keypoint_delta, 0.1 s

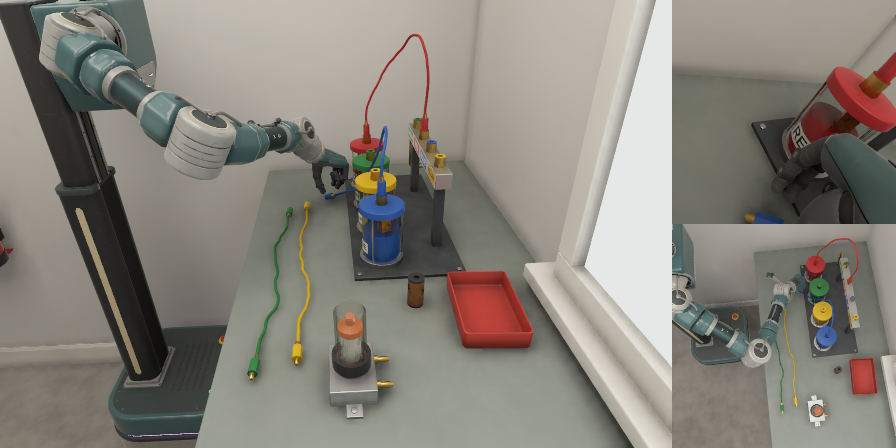R -43 514 1114, -2 99 15, 75 -8 65, 28, tips 15 25 124, 24 69 125, 6 69 125, -10 41 66, -21 39 60. Base. Camera 1356, -2 49 87, 100 5 0

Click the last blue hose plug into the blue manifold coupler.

R497516497505500501498501496t500500500i500500500m501500500r500500499l499500500 B500500500
